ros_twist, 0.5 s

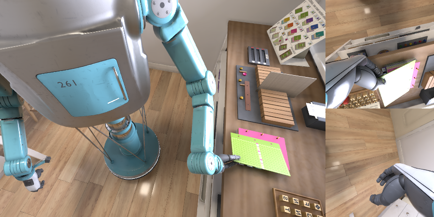R 144 -444 619, -51 -21 -84, 86 -24 -46, 40, tips 15 19 125, 21 74 125, 4 75 126. L 422 439 848, 8 99 -12, -12 13 98, 0, tips 16 -41 124, 21 -52 125, 5 -51 125. Base. Camera 477 107 1464, -52 18 -84, 33 94 0

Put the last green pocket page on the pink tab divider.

right_twist: {linear: {x: 0.000, y: 0.000, z: 0.000}, angular: {x: 0.00, y: 0.00, z: 0.00}}
right_gripper: {position: 0.041}
right_thumb: {thumb_x: 0.000, thumb_y: 0.000, thumb_z: 0.000}
right_index: {index_x: 0.000, index_y: 0.000, index_z: 0.000}
right_middle: {middle_x: 0.000, middle_y: 0.000, middle_z: 0.000}
left_twist: {linear: {x: -0.010, y: 0.018, z: -0.009}, angular: {x: 0.02, y: 0.05, z: 0.01}}
left_gripper: {position: 0.000}
left_thumb: {thumb_x: 0.000, thumb_y: 0.000, thumb_z: 0.000}
left_index: {index_x: 0.000, index_y: 0.000, index_z: 0.000}
left_middle: {middle_x: 0.000, middle_y: 0.000, middle_z: 0.000}
cmd_vel: {linear: {x: 0.000, y: 0.000}, angular: {z: 0.000}}
